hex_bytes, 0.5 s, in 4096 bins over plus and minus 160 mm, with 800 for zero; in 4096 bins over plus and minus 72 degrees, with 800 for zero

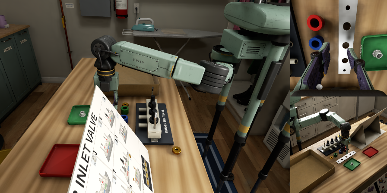R -129 435 618, 0 100 0, -100 0 -3, 39. Base. Camera 1383, 2 52 85, 100 -4 0

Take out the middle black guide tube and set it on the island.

84530754C800800800BF5800800800
